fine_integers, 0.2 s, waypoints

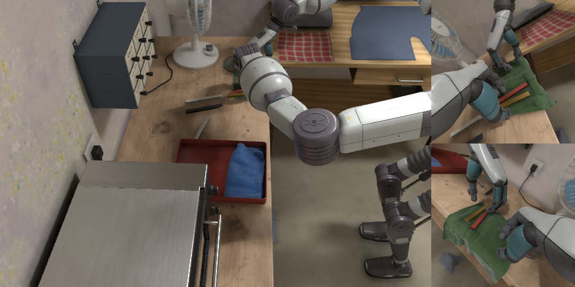R 677 -372 854, -5 12 -99, 94 34 0, 24, tips 21 36 153, 30 80 155, 6 80 155. L 726 -226 870, -1 0 -100, -24 97 1, 46, tips 21 -25 153, 30 -91 154, 6 -91 154. Base. Camera 700 984 1855, 9 -67 -74, -100 -9 -4
67694,-37186,85387,-17357,-24813,-1111,2372,2127,3635,15304,2995,8048,15468,568,8046,15469,72582,-22578,87005,3742,-31105,-87,4606,2119,-2472,15301,2969,-9113,15445,611,-9124,15413,0,0,0

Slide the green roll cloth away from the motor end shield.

67693,-37186,85087,-17355,-24812,-1107,2347,2132,3576,15387,2992,8055,15466,573,7994,15479,72582,-22560,87009,3746,-31104,-84,4616,2148,-2539,15334,2965,-9120,15442,616,-9048,15468,-12,4,0
